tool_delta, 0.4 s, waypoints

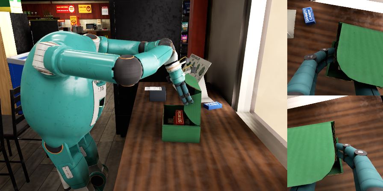R 189 332 911, 42 90 -10, -22 -1 -98, 0, tips 0 -6 144, 12 8 146, -12 8 146. L 208 332 1131, 44 90 2, 6 0 -100, 0, tips 0 7 145, 12 -7 146, -12 -8 146. Base. Camera 527, 0 32 95, 100 1 0

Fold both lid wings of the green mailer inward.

R465506505505532497501t500520489i500483491m500482492 L465493505495532503500t500479488i500516492m500517492 B500500500
